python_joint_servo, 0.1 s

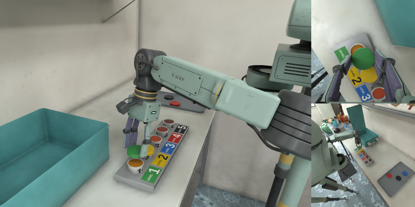R joints -106 103 75 127 80 94 -93, 522 271 91, 6 16 -99, 94 -33 1, 53. Torso joints 589. Base. Camera 220 751 459, 43 -82 -38, -88 -48 5
arm.servo_j([-1.845, 1.806, 1.313, 2.211, 1.399, 1.634, -1.628])
arm.gripper.move(0.053)
torso.move(0.589)
base.move(0.000, 0.000, 0.000)

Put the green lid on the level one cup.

arm.servo_j([-1.877, 1.783, 1.347, 2.218, 1.445, 1.617, -1.586])
arm.gripper.move(0.051)
